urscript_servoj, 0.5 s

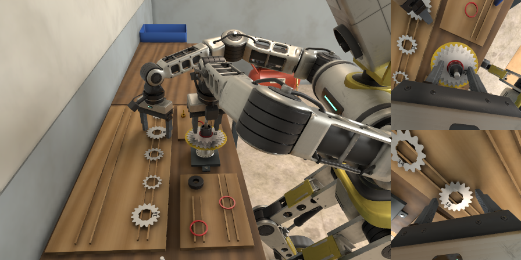R joints 100 19 -116 55 111 -78 -33, 585 -170 29, 0 0 -100, 90 -43 0, 89. L joints 111 10 -102 92 112 -68 3, 416 -70 116, 4 -24 -97, -97 -26 2, 55. Torso joints 294. Base. Camera 428 584 554, 2 -82 -57, -100 -4 1
servoj([1.7534, 0.3352, -2.0206, 0.9675, 1.9392, -1.3557, -0.5724]) # right
rq_move(49) # right
servoj([1.9446, 0.1812, -1.7815, 1.6029, 1.9468, -1.1786, 0.0440]) # left
rq_move(128) # left
set_torso([0.294])
set_base([0.000, 0.000, 0.0000])

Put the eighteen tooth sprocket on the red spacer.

servoj([1.7518, 0.3336, -2.0199, 0.9648, 1.9378, -1.3551, -0.5734]) # right
rq_move(105) # right
servoj([2.0457, 0.2581, -1.7481, 1.5060, 2.0567, -1.3620, -0.0329]) # left
rq_move(68) # left
set_base([0.000, 0.000, -0.0002])
